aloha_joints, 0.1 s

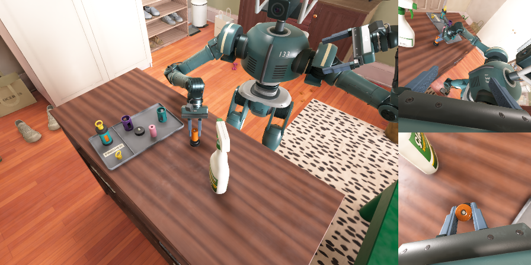R joints 49 45 -44 117 -124 87 26, 498 -169 70, 45 23 -86, 46 -89 0, 28. L joints 80 61 -13 113 -39 96 19, 266 206 424, 3 -84 -54, -89 -28 37, 110. Torso joints 428. Base. Camera 1061 152 800, -59 -31 -75, -47 88 0
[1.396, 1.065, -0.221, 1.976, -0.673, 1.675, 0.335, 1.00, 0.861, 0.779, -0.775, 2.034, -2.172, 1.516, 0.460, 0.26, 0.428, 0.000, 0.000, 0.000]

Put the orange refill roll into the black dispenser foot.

[1.395, 1.065, -0.221, 1.976, -0.674, 1.675, 0.334, 1.00, 0.827, 0.782, -0.790, 2.027, -2.203, 1.476, 0.455, 0.21, 0.428, 0.000, 0.000, 0.000]
